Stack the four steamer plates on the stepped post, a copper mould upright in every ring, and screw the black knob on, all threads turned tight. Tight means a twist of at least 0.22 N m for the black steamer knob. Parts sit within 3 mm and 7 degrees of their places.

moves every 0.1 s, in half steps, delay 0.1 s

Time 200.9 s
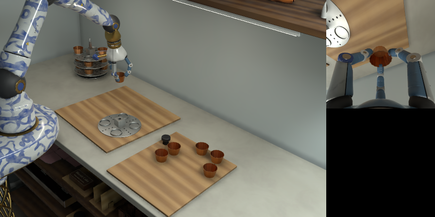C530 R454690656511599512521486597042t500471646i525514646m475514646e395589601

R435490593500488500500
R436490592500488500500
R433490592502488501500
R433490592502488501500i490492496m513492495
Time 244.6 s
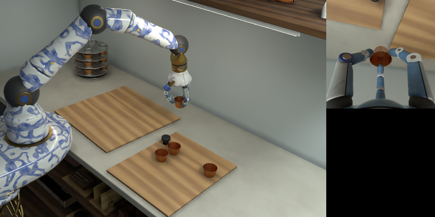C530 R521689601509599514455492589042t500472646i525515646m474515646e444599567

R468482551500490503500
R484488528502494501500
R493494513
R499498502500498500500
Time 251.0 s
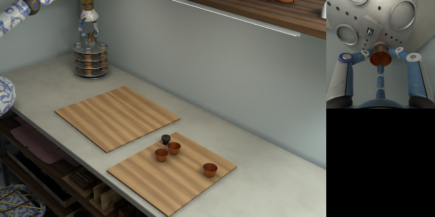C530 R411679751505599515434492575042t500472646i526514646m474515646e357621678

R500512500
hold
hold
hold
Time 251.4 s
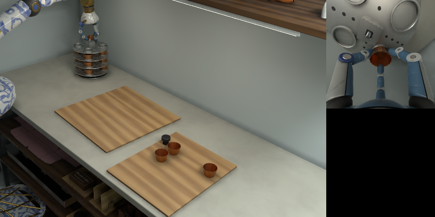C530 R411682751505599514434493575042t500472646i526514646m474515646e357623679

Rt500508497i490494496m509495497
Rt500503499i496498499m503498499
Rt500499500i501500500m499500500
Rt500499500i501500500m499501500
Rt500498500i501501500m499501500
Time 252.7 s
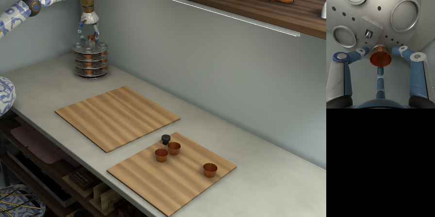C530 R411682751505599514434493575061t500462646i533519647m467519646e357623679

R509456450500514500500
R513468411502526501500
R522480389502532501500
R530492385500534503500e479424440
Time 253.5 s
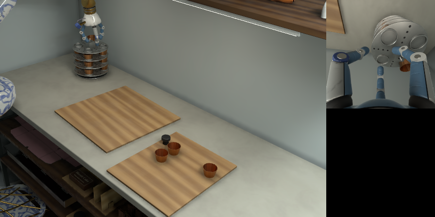C530 R421676718508599514463490593061t500462646i533519647m467519646e353597660

R552528399502532501500
R551528401500532503500
R551530401500532503500
R551530401500532500500
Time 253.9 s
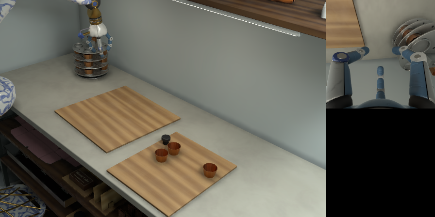C530 R431681697510599513486489598061t500462646i533519647m467519646e357595653

R551528401500532500500
R549528402502530501500
R551528403502530501500
R547526408502530501500
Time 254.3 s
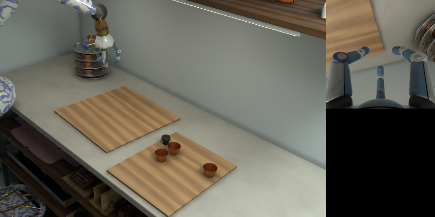C530 R440687679512599511506488599061t500462646i533519647m467519646e362596647

R535520429500522500500
R523514452500514500500
R512508477500508500500
R505502494
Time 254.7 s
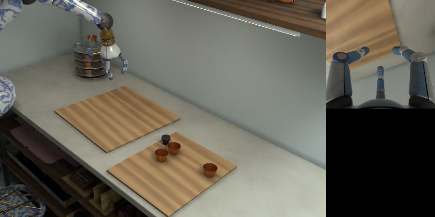C530 R450692661513599510525487596061t500462646i533519647m467519646e368599642

hold
hold
hold
hold
B500497500
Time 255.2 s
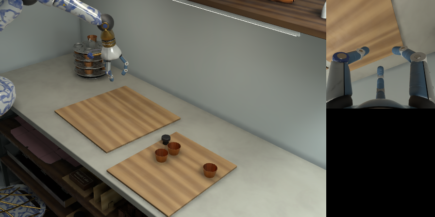C530 R450693660513599509526487596061t500462646i533519647m467519646e368600642

B500491500
B500484500
B500477499
B500470499
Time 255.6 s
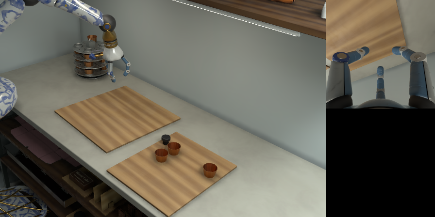C530 R453692657513599509526487596061t500462646i533519647m467519646e371600639

B499464499
B499459500
B500454500
B500450499
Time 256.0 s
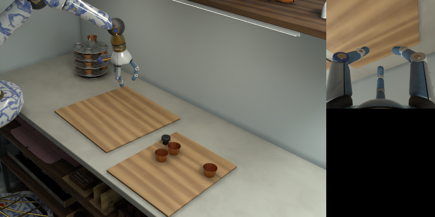C530 R464692645513599509526487596061t500462646i533519647m467519646e381600629

R500500500 B499446499
B499444499
B499442499
B500441499
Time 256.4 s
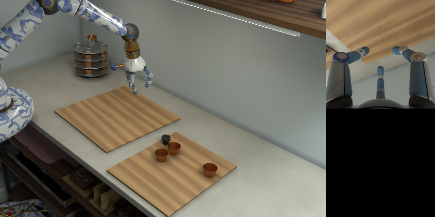C530 R480692629513599509527487596061t500462646i533519647m467519646e396600613

B500441499
B499441499
B499443498
B499446499
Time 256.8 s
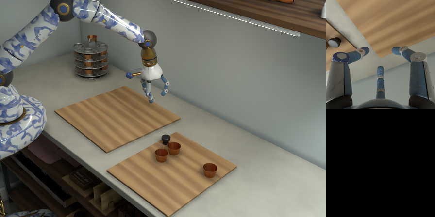C530 R498693611513599509527487595061t500462646i533519647m467519646e413600595

B500449499
B500453499
B500458499
B499464499
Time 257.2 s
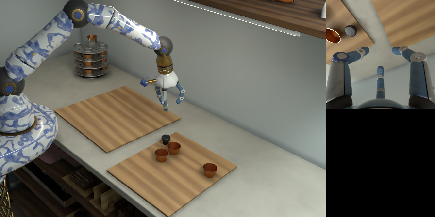C530 R512693596513599509527487595061t500462646i533519647m467519646e429600580

B499469500
B500476500
B500482500
B500489499
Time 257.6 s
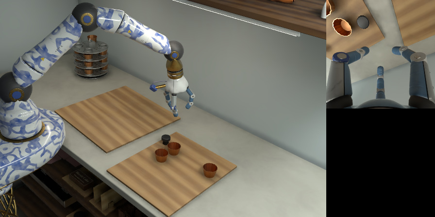C530 R520693587513599509527487595061t500462646i533519647m467519646e438600570

hold
hold
hold
hold
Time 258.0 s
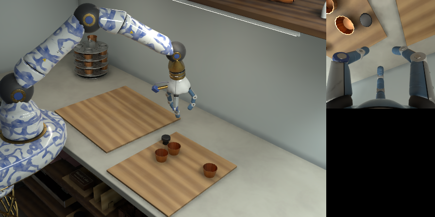C530 R522692585513599509527487595061t500462646i533519647m467519646e440600568

R508498481500504500500
R515496462500508500500
R527508431502514501500
R537520411502518501500
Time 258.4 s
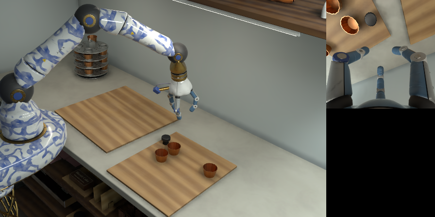C530 R523692582513599509530487595061t500462646i533519647m467519646e440600567

R540528399502520501500
R541528397501522498500
R543530395501522498500
R543530395500522500500
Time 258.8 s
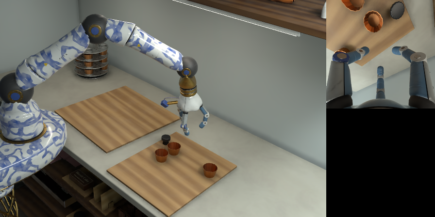C530 R532698559514599508545486588061t500462646i533519647m467519646e447605558

R543530395500522500500
R541530397501522498500
R542530397501522498500
R538528405501520498500
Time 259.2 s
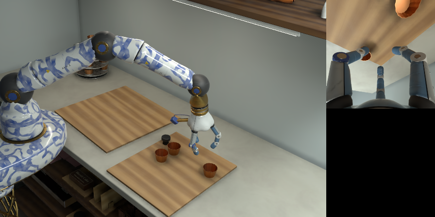C530 R541704537515599507558486580061t500462646i533519647m467519646e455616548

R529528432500514500500
R516524460500508500500
R507516483500504497500
hold
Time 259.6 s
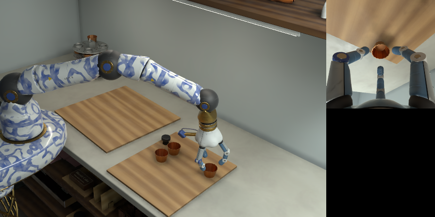C530 R546710525515599506565486574061t500462646i533519647m467519646e460628539

hold
R502498501500500500500
hold
hold
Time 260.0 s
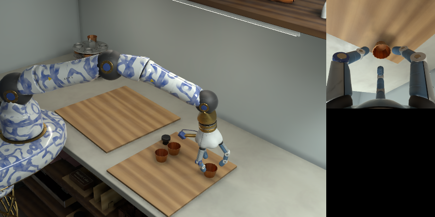C530 R547710524515599506566485574061t500462646i533519647m467519646e460628539

R502516504
R504532508
R504540508
R502534504
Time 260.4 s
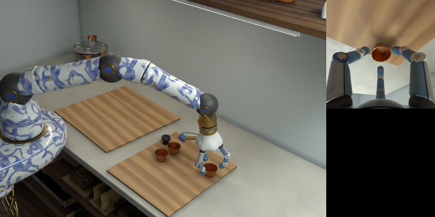C530 R547714525515599506566486574061t500462646i533519647m467519646e461630539

R500520500
R500506500
hold
hold
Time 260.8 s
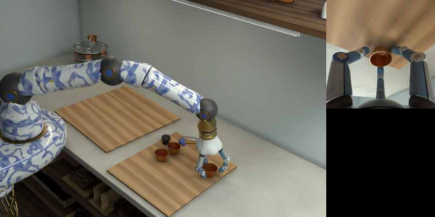C530 R547718525515599506566486574061t500462646i533519647m467519646e462633539

Rt500502500i498499500m502499500
Rt500508500i493496500m507497500
Rt500512500i490494500m510495500
Rt500512500i490494500m510495500
Rt500501500i499499500m501499500
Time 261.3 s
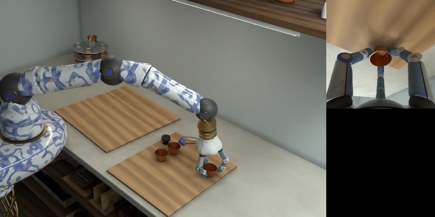C530 R547718526515599506566486574048t500469646i528516647m472516646e462633539

Rt500503498i494497497m505497498
Rt500507497i489494495m510494496
Rt500510496i486492494m513493495
R500496500
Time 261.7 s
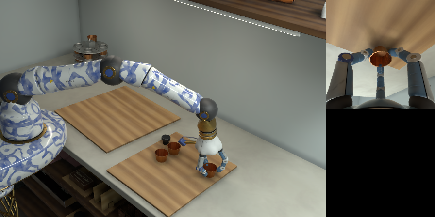C530 R547718526515599506566486574043t500471646i526515646m474515646e462633539

R499476502i488493495
R498452506
R489428526
R478416548499498502500
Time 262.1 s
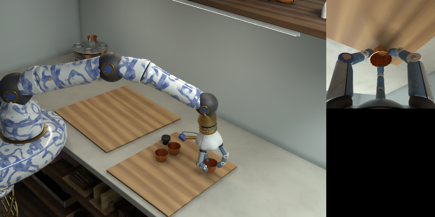C530 R547711526516599506566485574042t500472646i525515646m474515646e461630539

R472406564e468426548
R472406566500498500500
R473404569500498500500
R471406568
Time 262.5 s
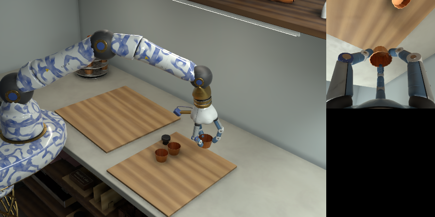C530 R542692539516599505565485575042t500472646i525515646m474515646e454615548

R472406566500498503500
R474414560
R479434547
R487456532502498501500
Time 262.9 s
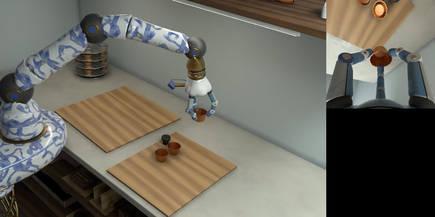C530 R536674552516599506564486576042t500472646i525515646m474515646e447604554

R494478515
hold
hold
hold
B500502500
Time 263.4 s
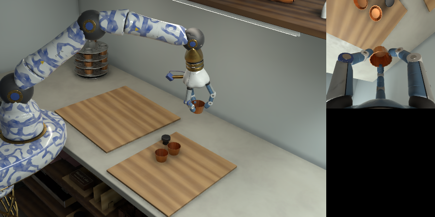C530 R535670555515599506563485576042t500472646i525515646m474515646e445601556

B500507500
B500515500
B500524500
B500532500
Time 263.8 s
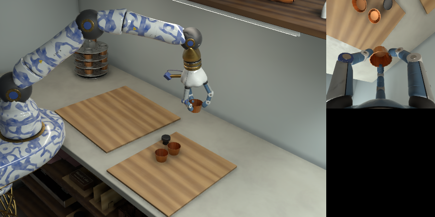C530 R532670558515599506563485576042t500472646i525515646m474515646e443601558

B501539500
B501546500
B501551499
B500555499
